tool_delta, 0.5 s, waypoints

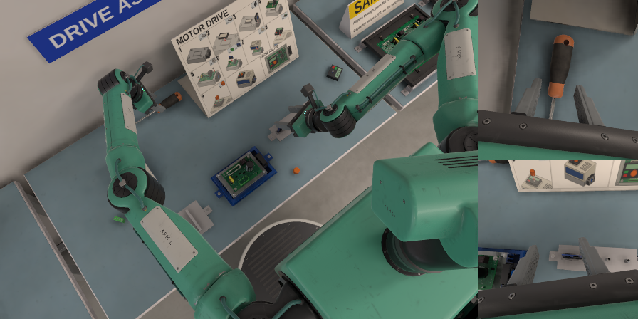R 149 932 479, -53 74 42, 64 1 77, 58. L -273 1011 572, 34 91 25, 58 0 -81, 48. Base. Camera 1064, 1 94 34, 100 -1 0

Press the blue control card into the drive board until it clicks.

R464517547484492519500 L500500500 B500500500
